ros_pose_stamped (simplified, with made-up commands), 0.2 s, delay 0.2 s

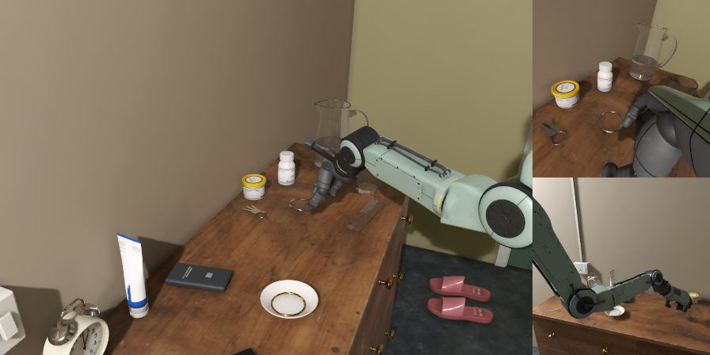R 624 -369 68, 44 7 -90, 13 -99 -1, 43, tips 20 14 144, 20 99 145, 8 52 89, -13 48 79. Camera 309 627 612, 37 -83 -42, -91 -41 0
pose: {position: {x: 0.6243, y: -0.3686, z: 0.0684}, orientation: {x: -0.972, y: -0.065, z: -0.226, w: 0.019}}
gripper: {position: 0.0429}
thumb: {thumb_x: 0.0198, thumb_y: 0.0136, thumb_z: 0.1441}
index: {index_x: 0.0197, index_y: 0.0991, index_z: 0.1448}
middle: {middle_x: 0.0078, middle_y: 0.0522, middle_z: 0.0892}
ring: {ring_x: -0.0133, ring_y: 0.0484, ring_z: 0.0794}

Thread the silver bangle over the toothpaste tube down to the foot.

pose: {position: {x: 0.6448, y: -0.4428, z: 0.0582}, orientation: {x: -0.972, y: -0.043, z: -0.232, w: 0.010}}
gripper: {position: 0.0428}
thumb: {thumb_x: 0.0199, thumb_y: 0.0134, thumb_z: 0.1441}
middle: {middle_x: 0.0078, middle_y: 0.0522, middle_z: 0.0893}
ring: {ring_x: -0.0133, ring_y: 0.0484, ring_z: 0.0795}
